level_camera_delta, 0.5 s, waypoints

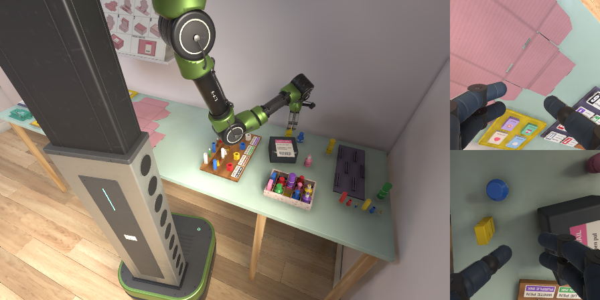R 310 675 922, -2 100 -8, -20 -8 -98, 28, tips 0 -23 146, 12 22 147, -12 22 146. L -685 598 1065, -19 96 21, -98 -17 -10, 39, tips 0 29 145, 12 -27 146, -12 -27 146. Base. Camera 792, -1 67 74, 100 1 0

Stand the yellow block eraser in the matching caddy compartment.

R518536556502501500499t500500500i500499500m500499500 L500500500500500500501t500500500i500500500m500500500 B499500500
